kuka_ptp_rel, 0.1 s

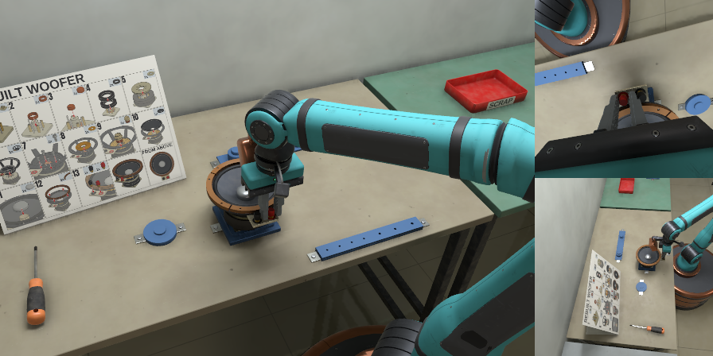R joints -44 -24 127 0 77 36, 307 239 118, 0 0 -100, -15 99 0, 19. Camera -450 467 901, 72 -21 -66, -25 -97 3

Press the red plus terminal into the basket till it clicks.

PTP_REL {A1 0.13, A2 0.04, A3 -1.50, A4 0.00, A5 1.46, A6 -0.13}
